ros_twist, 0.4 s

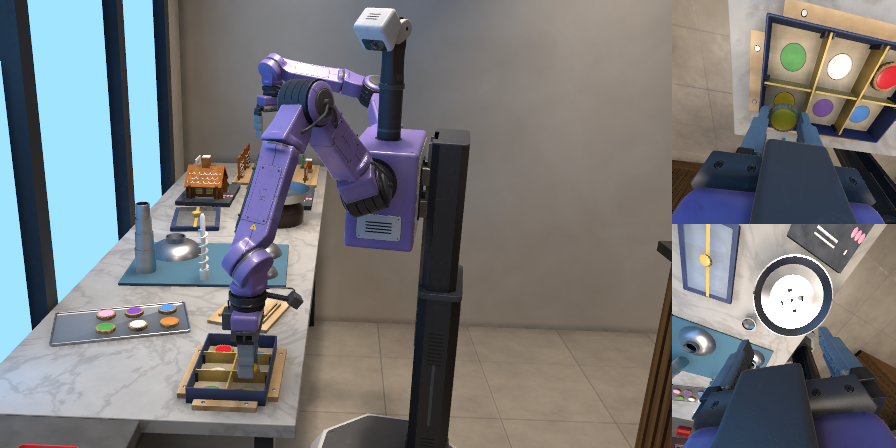R 477 -436 312, 0 0 -100, -66 -75 0, 94. L 232 613 65, 0 0 -100, 16 -99 0, 42. Base. Camera -119 1708 723, 16 -94 -31, -98 -18 3

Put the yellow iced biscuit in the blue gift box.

right_twist: {linear: {x: 0.000, y: 0.000, z: 0.000}, angular: {x: 0.00, y: 0.00, z: 0.00}}
right_gripper: {position: 0.094}
left_twist: {linear: {x: 0.002, y: 0.001, z: -0.074}, angular: {x: 0.00, y: 0.00, z: 0.00}}
left_gripper: {position: 0.040}
cmd_vel: {linear: {x: 0.000, y: 0.000}, angular: {z: 0.000}}
